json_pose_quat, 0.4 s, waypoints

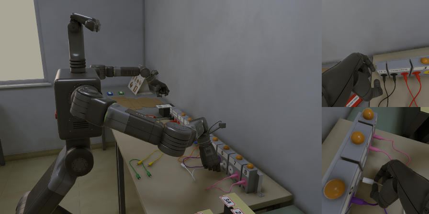R 567 -215 34, 39 30 -87, -11 -92 -37, 0, tips 17 36 106, 19 53 108, 6 45 63, -11 43 56, -22 41 51. L 552 481 193, 11 -30 -95, -94 -34 0, 12, tips 17 -28 107, 18 -66 107, 6 -44 74, -10 -40 66, -21 -39 60. Base. Camera -9 -1104 652, 31 90 -30, 95 -32 1
{"right": {"position": [0.567, -0.215, 0.034], "rotation": [0.176, -0.962, 0.093, -0.187], "gripper": 0.000, "thumb": [0.017, 0.036, 0.106], "index": [0.019, 0.053, 0.108], "middle": [0.006, 0.045, 0.063], "ring": [-0.011, 0.043, 0.056], "little": [-0.022, 0.041, 0.051]}, "left": {"position": [0.552, 0.481, 0.193], "rotation": [0.093, 0.809, -0.565, 0.131], "gripper": 0.012, "thumb": [0.017, -0.028, 0.107], "index": [0.018, -0.066, 0.107], "middle": [0.006, -0.044, 0.074], "ring": [-0.010, -0.040, 0.066], "little": [-0.021, -0.039, 0.060]}, "base": [0.000, 0.000, 0.000]}

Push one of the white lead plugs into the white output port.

{"right": {"position": [0.580, -0.215, 0.035], "rotation": [0.174, -0.962, 0.090, -0.190], "thumb": [0.018, 0.042, 0.104], "index": [0.020, 0.047, 0.105], "ring": [-0.010, 0.044, 0.056], "little": [-0.021, 0.041, 0.052]}, "left": {"thumb": [0.018, -0.028, 0.107], "little": [-0.021, -0.039, 0.059]}, "base": [0.000, 0.000, 0.001]}
